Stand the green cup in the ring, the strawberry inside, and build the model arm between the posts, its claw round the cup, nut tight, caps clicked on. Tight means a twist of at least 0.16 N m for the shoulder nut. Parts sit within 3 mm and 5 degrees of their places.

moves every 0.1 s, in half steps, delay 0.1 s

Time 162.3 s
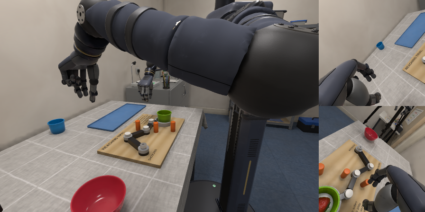C518 R478562477500600501461501408039t515520624i524573625m506574625r490541564l478540559e534493559 L444525359489599509578514438035t515479625i524428626m506428626r490460566l479461560e527504292

Rr500499501l500499501
hold
hold
hold
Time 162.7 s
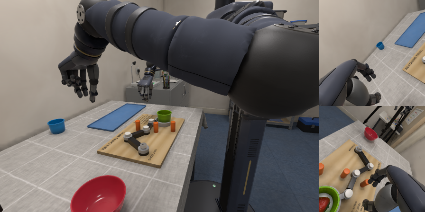C518 R478562477500600501461501408039t515520624i524573625m506574625r490540566l478539560e534493559 L444525359489599509578514438035t515479625i524428626m506428626r490460566l479461560e527504292

hold
hold
hold
hold
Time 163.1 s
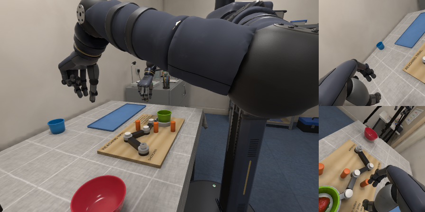C518 R478562477500600501461501408039t515520624i524573625m506574625r490540566l478539560e534493559 L444525359489599509578514438035t515479625i524428626m506428626r490460566l479461560e527504292

done
